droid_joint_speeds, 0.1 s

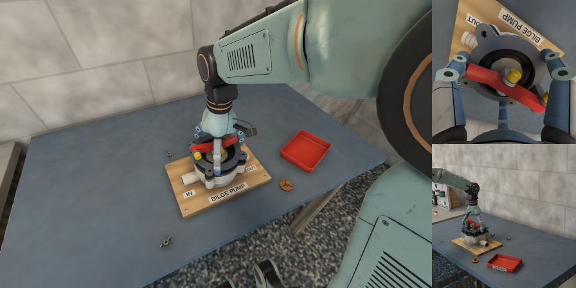R joints -3 -1 107 0 62 -88, 391 20 126, 0 1 -100, -2 100 1, 134, tips 0 -73 150, 67 35 148, -68 36 148. Torso joints 156. Base. Camera 55 177 546, 62 -28 -73, -41 -91 0

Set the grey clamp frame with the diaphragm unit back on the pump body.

[-0.01, 0.01, 0.06, 0.00, -0.07, 0.01, 0.16, 0.000, 0.000, 0.000, 0.000, 0.000, 0.000, 0.000, 0.000, 0.000, 0.000, 0.000, 0.000, 0.00]
